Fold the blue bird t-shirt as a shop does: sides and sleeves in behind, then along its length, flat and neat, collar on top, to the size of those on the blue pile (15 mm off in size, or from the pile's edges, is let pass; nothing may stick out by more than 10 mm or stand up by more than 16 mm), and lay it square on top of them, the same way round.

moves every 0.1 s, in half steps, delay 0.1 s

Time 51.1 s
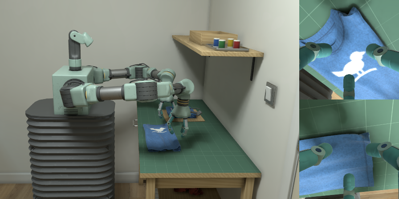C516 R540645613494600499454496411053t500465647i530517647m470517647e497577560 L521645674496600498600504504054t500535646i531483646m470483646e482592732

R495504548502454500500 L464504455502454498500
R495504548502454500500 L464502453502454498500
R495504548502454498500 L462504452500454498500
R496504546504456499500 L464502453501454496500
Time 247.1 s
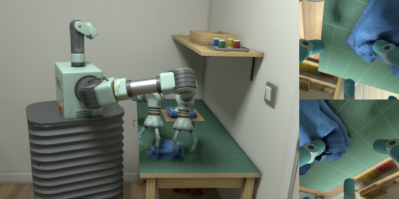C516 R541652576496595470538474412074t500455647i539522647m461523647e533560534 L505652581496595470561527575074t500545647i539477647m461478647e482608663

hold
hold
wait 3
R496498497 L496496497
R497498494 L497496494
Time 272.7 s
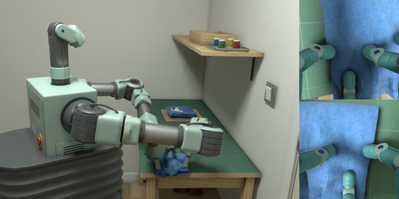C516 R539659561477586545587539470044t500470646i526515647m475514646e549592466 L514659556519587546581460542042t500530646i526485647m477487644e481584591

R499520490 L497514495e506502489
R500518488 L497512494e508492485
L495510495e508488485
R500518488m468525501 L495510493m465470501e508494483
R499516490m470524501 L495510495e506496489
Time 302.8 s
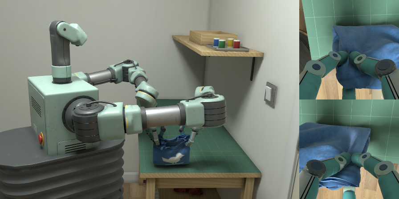C516 R543631556476594523587531463006t500495648i505508648m484510643e548568473 L511631553521594526581468549003t500508648i507495649m490494649e473563602

R495464507490508499500 L496466516490508499500
R495460507488510498500 L493462519488510500500
R495458509488510500500 L493458523488510500500
R496456512488514500500 L494456527488512500500
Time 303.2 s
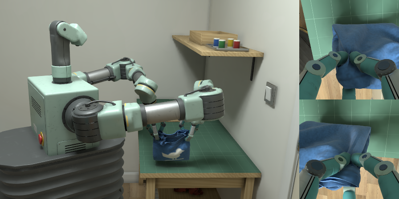C516 R543626557478596518586528457006t500495648i505508648m484510643e547563477 L511626556522595520583471547003t500508648i507495649m490494649e467562608

R494456513488514500500 L494454529488514500500
R494458511488516500500 L494456531488516500500
R492460511490518501500 L493460533490518501500
R492464511492520499500 L493466533494520499500
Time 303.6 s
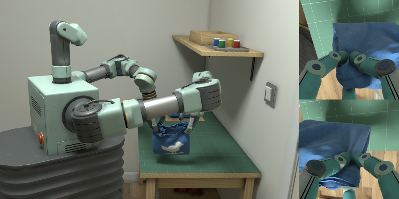C516 R542619559478597514581526448006t500495648i505508648m484510643e545557481 L510618561523597511587474542003t500508648i507495649m490494649e460560615

R490468513496520499500 L495470536496520499500
R488472511496520499500 L493472535496522499500
R486474510498522502500 L491472539496522501500
R484474512498526502500 L488474541498526502500
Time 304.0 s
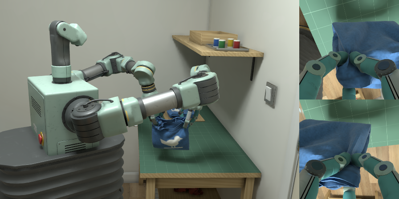C516 R541614561480597513574524437006t500495648i505508648m484510643e543554483 L510614567524597505592475531003t500508648i507495649m490494649e452558621

R480474513498528500500 L488476545498526500500
R478476513498528500500 L488478545498528500500
R476478513498528500500 L488480545498528500500
R474482513498530502500 L488480545500530500500
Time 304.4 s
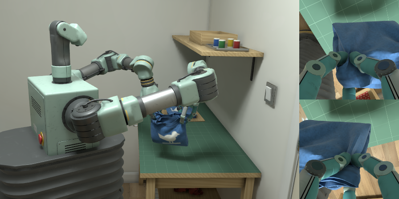C516 R538610564482597515561523425006t500495648i505508648m484510643e542552485 L508610575524597499596476515003t500508648i507495649m490494649e444557626

R472484512498530500500 L488482545500530500500
R472486510500530500500 L488484543500530502500
R472486510500530500500 L488488543500530502500
R472490510500530500500 L491490539500530500500
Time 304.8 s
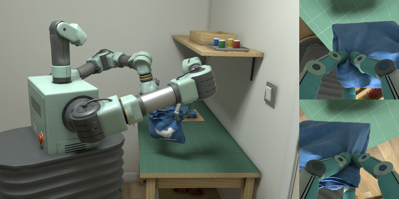C516 R534608566485597517549522416006t500495648i504508648m484510643e542550485 L506607582523597495597477500003t500508648i507495649m490494649e437557630

R472492512500528500500 L491492537500528500500
R470494512500528500500 L493492537500528500500
R470494510500526500500 L491494535500528500500
R470494510500528500500 L493494535502528500500
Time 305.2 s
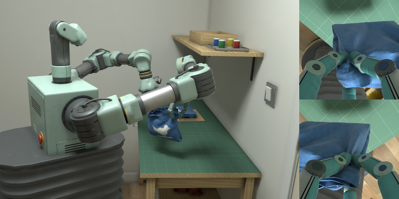C516 R529606569488597519532522408006t500495648i504508648m484510643e541550487 L505606590522597490595477481003t500508648i507495649m490494649e432557632

R470494510500528500500 L491494533502528500500
R470494510502528500500 L493494533502526500500
R470494510502526500500 L492494531500526500500
R470494510502524500500 L494496529500526500500
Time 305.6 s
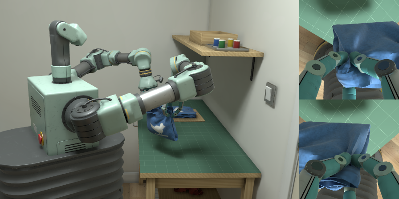C516 R525606571491597521518522404006t500495648i504508648m484510643e540549489 L503606595520597487592477468003t500508648i507495649m490494649e428557633

R470496510500524500500 L494496525500524500500
R473496508500522500500 L495496524500522500500
R477496507500520500500 L495496520500520500500
R479496505500516500500 L496496516500516500500
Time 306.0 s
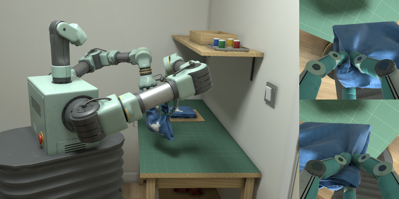C516 R520606573494597522505523403006t500495648i504508648m484510643e539548491 L503606600518597484586477455003t500508648i507495649m490494649e426557634

R481498503500514500500 L496496512502514500500
R486498502500510500500 L497496508502510500500
R490498501500508500500 L497498506500508500500
hold
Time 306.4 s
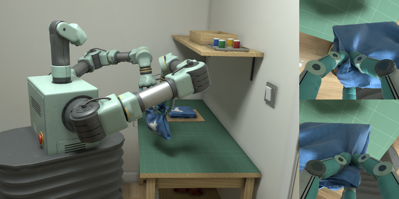C516 R517606574496597523497523403006t500495648i504508648m484511643e538547493 L502605603517597483582477448003t500508648i507495649m490494649e426557634

hold
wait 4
R499496494 L501496494
hold
R501496494
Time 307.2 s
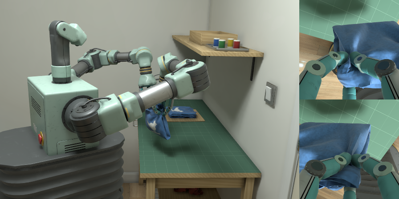C516 R517606574496597523496522403006t500495648i504508648m484511643e538547493 L502606603516597483582477447003t500508648i507495649m490494649e426557634

hold
R501498496
R499498496500502500500
hold
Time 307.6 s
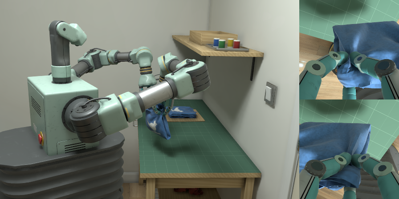C516 R517606574496597523495522403006t500495648i504508648m484511643e538547493 L502605603516597483582477447003t500508648i507495649m490494649e426557634

B501503499
B503508498
B505514496
B506520495
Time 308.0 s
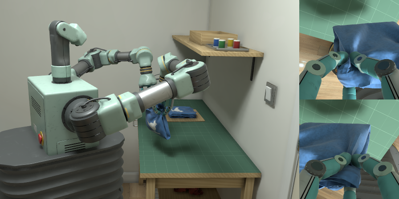C516 R517605576496597523494523403006t500495648i504508648m484511643e537547495 L502605605516597483581477446003t500508648i507495649m490494649e426557637

B508526493
B510532491
B513538490
B514543488
